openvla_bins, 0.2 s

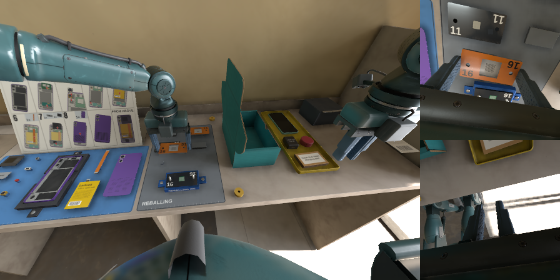R 306 31 346, 1 74 67, 100 -7 7, 20. L -119 20 497, 0 74 68, 100 -4 5, 89. Base. Head -6 42. Camera 1211, 0 -74 -67

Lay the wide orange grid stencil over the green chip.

128 128 128 128 128 128 46 141 150 104 128 126 125 184 128 128 128 128 128
